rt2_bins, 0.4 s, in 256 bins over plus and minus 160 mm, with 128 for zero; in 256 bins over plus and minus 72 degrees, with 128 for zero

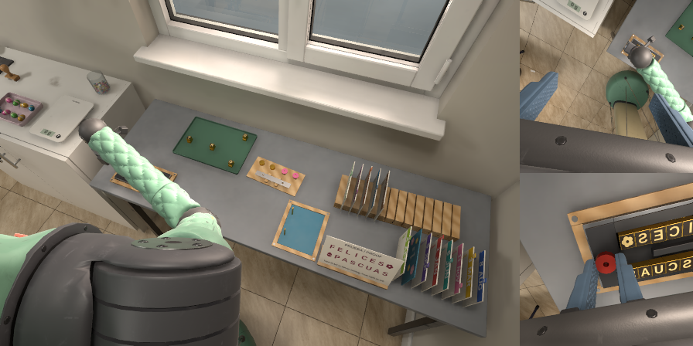R 644 272 802, 0 -1 -100, -30 -95 1, 22. L 678 425 1416, 0 0 -100, 0 -100 0, 110. Base. Camera 46 -337 1783, 51 7 -85, 7 -100 -4

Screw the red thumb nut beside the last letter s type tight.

0 128 127 128 128 128 128 173 128 128 128 128 128 128 0 128 128 128
